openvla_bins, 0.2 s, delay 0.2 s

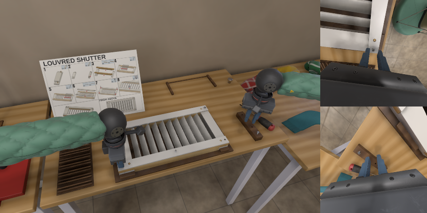R 387 55 872, -1 71 70, -95 -23 22, 20. L -142 197 732, -1 72 70, 18 69 -70, 23. Base. Camera 736, 1 -72 -70

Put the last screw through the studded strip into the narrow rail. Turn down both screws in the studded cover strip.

136 132 125 127 87 89 46 128 128 128 128 128 128 53 128 128 128
